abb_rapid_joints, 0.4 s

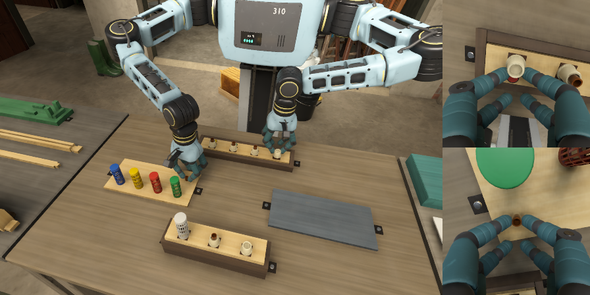R joints 82 36 -99 91 -97 76 -21, 494 -144 25, 0 0 -100, -22 -98 0, 10, tips 19 -12 131, 19 14 131, -19 13 131, -19 -13 131. L joints 93 38 -110 126 -99 74 9, 342 95 48, 0 0 -100, 18 -98 0, 13, tips 19 14 131, 19 -15 131, -19 -13 130, -19 13 130. Torso joints 669. Base. Camera 946 75 598, -70 -19 -69, -25 97 -1
T_ROB_R: MoveAbsJ [82.4,36.0,-99.3,91.4,-96.8,76.1,-20.6], vmax, fine, tool0;
T_ROB_R: g_MoveTo 9.8;
T_ROB_R: Set_thumb [18.6,-12.2,131.2];
T_ROB_R: Set_index [18.6,13.8,131.4];
T_ROB_R: Set_middle [-18.6,12.5,131.1];
T_ROB_R: Set_ring [-18.6,-12.6,131.1];
T_ROB_L: MoveAbsJ [92.7,38.5,-110.0,125.7,-99.4,73.8,8.6], vmax, fine, tool0;
T_ROB_L: g_MoveTo 12.5;
T_ROB_L: Set_thumb [18.6,13.6,131.4];
T_ROB_L: Set_index [18.6,-15.1,131.1];
T_ROB_L: Set_middle [-18.6,-12.6,130.3];
T_ROB_L: Set_ring [-18.6,12.9,130.0];
Set_torso [668.9];
Set_base [0.0,0.0,0.0];

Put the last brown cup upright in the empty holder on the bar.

T_ROB_R: MoveAbsJ [83.5,36.7,-98.8,92.4,-96.1,77.3,-20.5], vmax, fine, tool0;
T_ROB_R: g_MoveTo 0.0;
T_ROB_R: Set_thumb [18.6,-9.2,129.8];
T_ROB_R: Set_index [18.6,8.5,129.3];
T_ROB_R: Set_middle [-18.6,9.5,130.1];
T_ROB_R: Set_ring [-18.6,-9.6,130.1];
T_ROB_L: MoveAbsJ [92.1,38.3,-110.5,125.3,-100.3,73.4,8.7], vmax, fine, tool0;
T_ROB_L: g_MoveTo 0.0;
T_ROB_L: Set_thumb [18.6,11.4,130.7];
T_ROB_L: Set_index [18.6,-11.1,129.7];
T_ROB_L: Set_middle [-18.6,-12.6,130.8];
T_ROB_L: Set_ring [-18.6,12.8,130.5];
Set_base [-0.2,-0.2,0.0];
